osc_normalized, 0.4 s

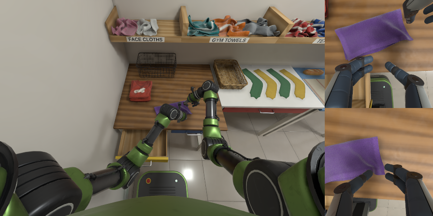R 623 -210 873, 19 0 -98, 15 -99 3, 26, tips 0 -22 146, 12 21 147, -12 21 146. L 513 -104 878, 40 0 -92, -15 -99 -6, 26, tips 0 22 146, 12 -21 146, -12 -21 147. Base. Head 0 57. Camera 103 -1 1639, 54 0 -84, 0 -100 0

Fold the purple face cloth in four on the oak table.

[0.066, 0.090, -0.009, -0.001, 0.303, 0.020, 0.58, 0.000, 0.000, 0.000, 0.000, 0.000, 0.000, 0.000, 0.000, 0.000, 0.065, -0.403, -0.025, -0.085, 0.168, 0.206, 0.58, 0.000, 0.000, 0.000, 0.000, 0.000, 0.000, 0.000, 0.000, 0.000, 0.000, 0.000, 0.000, 0.000, 0.000]
